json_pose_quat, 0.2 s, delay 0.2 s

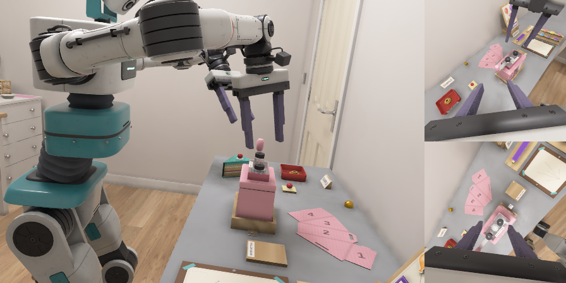R 513 -175 223, 20 4 -98, -94 -29 -20, 72. L 486 44 238, 40 -52 -76, -79 -61 0, 67. Base. Camera 326 -923 396, 7 97 -24, 100 -5 8
{"right": {"position": [0.513, -0.175, 0.223], "rotation": [0.074, -0.799, 0.592, -0.070], "gripper": 0.072}, "left": {"position": [0.486, 0.044, 0.238], "rotation": [0.154, 0.842, -0.413, 0.313], "gripper": 0.067}, "base": [0.000, 0.000, 0.000]}

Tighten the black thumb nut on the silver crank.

{"right": {"position": [0.506, -0.232, 0.232], "rotation": [0.096, -0.920, 0.342, -0.165], "gripper": 0.114}, "left": {"position": [0.473, 0.067, 0.242], "rotation": [0.140, 0.853, -0.406, 0.296], "gripper": 0.110}}
